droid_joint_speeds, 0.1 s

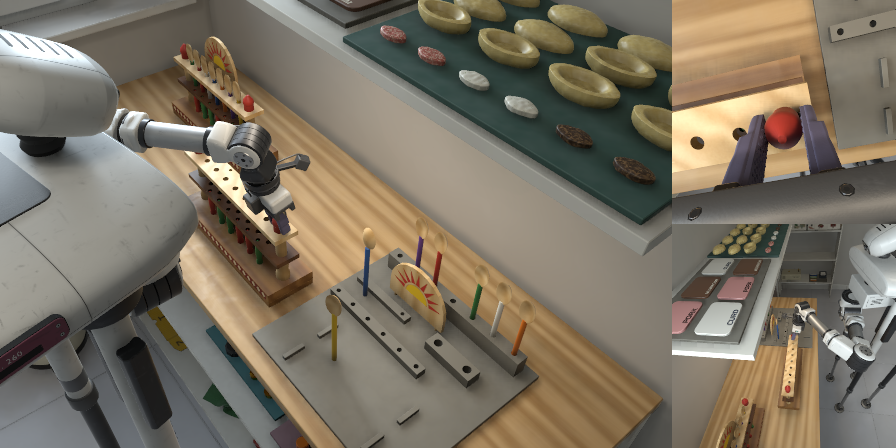R joints -80 97 75 143 84 86 127, 568 23 204, 21 -4 -98, -21 -98 0, 29. Torso joints 676. Base. Camera -81 -675 1101, 55 47 -69, 65 -76 0

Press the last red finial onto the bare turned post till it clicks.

[0.00, -0.01, 0.04, 0.01, 0.05, -0.02, -0.01, 1.00, -0.001, 0.000, 0.000, 0.00]
